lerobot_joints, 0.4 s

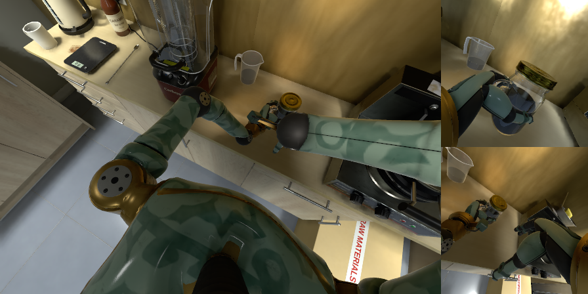R joints 149 1 53 119 101 61 -57, 363 -41 214, 1 0 -100, 92 -38 1, 81, tips 12 -11 103, 18 89 104, 4 90 105. L joints 84 7 40 81 -14 61 42, 537 -9 89, 56 -78 -27, -81 -58 1, 65, tips 14 -2 104, 17 -79 105, 3 -79 105. Torso joints 743. Camera 111 28 609, 34 19 -92, 47 -88 0
{"right_j1.pos": 149.3, "right_j2.pos": 1.3, "right_j3.pos": 52.7, "right_j4.pos": 119.4, "right_j5.pos": 100.9, "right_j6.pos": 60.5, "right_j7.pos": -57.0, "right_grip.pos": 100, "right_thumb_x.pos": 12.5, "right_thumb_y.pos": -10.7, "right_thumb_z.pos": 103.0, "right_index_x.pos": 18.4, "right_index_y.pos": 88.9, "right_index_z.pos": 104.3, "right_middle_x.pos": 4.0, "right_middle_y.pos": 89.5, "right_middle_z.pos": 105.5, "left_j1.pos": 84.4, "left_j2.pos": 7.1, "left_j3.pos": 40.2, "left_j4.pos": 81.1, "left_j5.pos": -14.4, "left_j6.pos": 61.3, "left_j7.pos": 42.0, "left_grip.pos": 80, "left_thumb_x.pos": 13.7, "left_thumb_y.pos": -1.7, "left_thumb_z.pos": 104.5, "left_index_x.pos": 16.8, "left_index_y.pos": -78.8, "left_index_z.pos": 105.4, "left_middle_x.pos": 2.8, "left_middle_y.pos": -79.0, "left_middle_z.pos": 105.2, "t1.pos": 743.1}

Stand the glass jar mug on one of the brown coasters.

{"right_j1.pos": 153.6, "right_j2.pos": 5.0, "right_j3.pos": 55.2, "right_j4.pos": 124.3, "right_j5.pos": 103.9, "right_j6.pos": 62.3, "right_j7.pos": -57.5, "right_grip.pos": 100, "right_thumb_x.pos": 11.9, "right_thumb_y.pos": -10.7, "right_thumb_z.pos": 102.9, "right_index_x.pos": 18.2, "right_index_y.pos": 89.1, "right_index_z.pos": 103.9, "right_middle_x.pos": 4.0, "right_middle_y.pos": 89.9, "right_middle_z.pos": 105.4, "left_j1.pos": 77.5, "left_j2.pos": 0.1, "left_j3.pos": 41.0, "left_j4.pos": 52.3, "left_j5.pos": -15.0, "left_j6.pos": 44.2, "left_j7.pos": 46.3, "left_grip.pos": 62, "left_thumb_x.pos": 17.4, "left_thumb_y.pos": -46.7, "left_thumb_z.pos": 94.5, "left_index_x.pos": 16.7, "left_index_y.pos": -48.5, "left_index_z.pos": 102.7, "left_middle_x.pos": 3.5, "left_middle_y.pos": -62.8, "left_middle_z.pos": 103.3, "t1.pos": 743.2}
